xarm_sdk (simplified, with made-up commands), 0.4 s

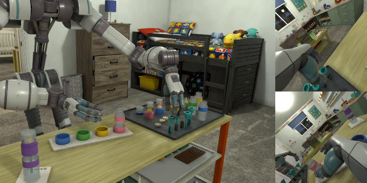R 581 -44 104, 64 73 -24, 75 -66 0, 72, tips 21 12 153, 30 104 155, 6 104 154. L 824 189 127, -1 0 -100, -90 44 1, 57, tips 21 -20 153, 30 -97 155, 6 -96 154. Base. Camera 1442 -705 509, -66 70 -27, 72 69 4
right.set_servo_cartesian([581.1, -43.7, 104.2, -179.5, -75.9, 48.4])
right.set_gripper_position(514)
right.move_thumb(21.4, 11.9, 153.2)
right.move_index(29.7, 104.3, 154.9)
right.move_middle(5.9, 104.3, 154.5)
left.set_servo_cartesian([824.4, 188.9, 126.8, 179.5, 0.0, -116.2])
left.set_gripper_position(404)
left.move_thumb(21.5, -19.5, 153.4)
left.move_index(29.5, -96.6, 154.9)
left.move_middle(6.2, -96.4, 154.4)
base.move(0.0, 0.0, 0.0)

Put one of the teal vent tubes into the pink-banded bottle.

right.set_servo_cartesian([581.2, -43.7, 104.4, -179.5, -75.9, 48.4])
right.set_gripper_position(515)
right.move_thumb(21.6, 12.0, 153.2)
right.move_index(29.7, 104.5, 154.9)
right.move_middle(5.9, 104.5, 154.5)
left.set_servo_cartesian([824.6, 188.5, 101.8, 179.6, 0.1, -116.2])
left.set_gripper_position(356)
left.move_thumb(21.0, -22.0, 153.4)
left.move_index(30.0, -93.2, 154.8)
left.move_middle(6.1, -94.5, 154.4)
